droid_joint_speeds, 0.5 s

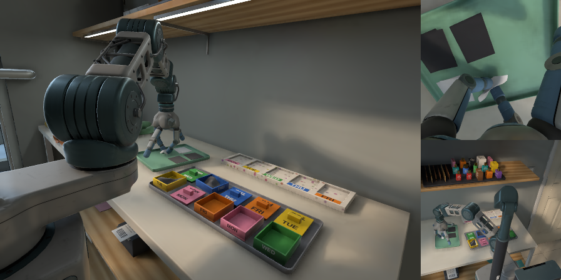R joints -4 -39 51 69 0 60 -68, 587 350 802, 1 0 -100, -36 93 0, 0, tips 0 -8 157, 126 0 136, 0 11 157, -125 0 137. Torso joints 526. Base. Camera 94 -368 1102, 69 66 -28, 70 -71 5

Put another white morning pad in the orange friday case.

[0.14, -0.14, -0.18, 0.04, 0.01, 0.14, 0.14, 1.00, 0.000, 0.000, 0.000, 0.000, 0.000, 0.000, 0.000, 0.000, 0.000, 0.000, 0.000, 0.000, 0.002, 0.000, 0.000, 0.000]
